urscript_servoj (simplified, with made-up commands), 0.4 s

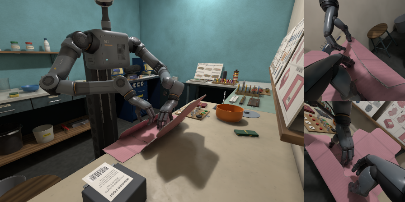R joints 6 43 -39 117 16 -56 34, 509 -148 888, 5 2 -100, 94 34 6, 32, tips 16 27 122, 26 76 125, 6 76 124, -15 76 121. L joints 43 26 -57 78 75 -53 -52, 558 -23 836, 10 -3 -99, 3 100 -2, 96, tips 17 13 121, 29 -106 123, 6 -108 124, -18 -106 121. Torso joints 747. Base. Camera 962 -664 1204, -59 75 -30, 79 62 -1
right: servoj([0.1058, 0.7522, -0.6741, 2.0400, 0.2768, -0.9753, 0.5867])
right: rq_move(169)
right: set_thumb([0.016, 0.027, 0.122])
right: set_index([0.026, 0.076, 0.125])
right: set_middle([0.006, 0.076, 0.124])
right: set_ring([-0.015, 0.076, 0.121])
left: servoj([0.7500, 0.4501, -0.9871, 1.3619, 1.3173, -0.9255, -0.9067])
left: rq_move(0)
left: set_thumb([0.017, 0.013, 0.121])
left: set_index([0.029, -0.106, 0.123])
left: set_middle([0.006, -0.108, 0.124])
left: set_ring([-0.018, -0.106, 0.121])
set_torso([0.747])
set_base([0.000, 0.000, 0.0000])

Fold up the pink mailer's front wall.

right: servoj([0.0027, 0.7824, -0.6683, 2.1432, 0.2178, -0.9799, 0.6101])
right: rq_move(163)
right: set_thumb([0.017, 0.024, 0.123])
right: set_index([0.026, 0.076, 0.124])
right: set_ring([-0.015, 0.075, 0.121])
left: servoj([0.7568, 0.4260, -1.0033, 1.3144, 1.3161, -0.9280, -0.9170])
left: rq_move(20)
left: set_thumb([0.018, 0.008, 0.122])
left: set_index([0.029, -0.107, 0.123])
left: set_middle([0.006, -0.103, 0.126])
left: set_ring([-0.018, -0.107, 0.121])
set_base([0.000, 0.000, -0.0001])
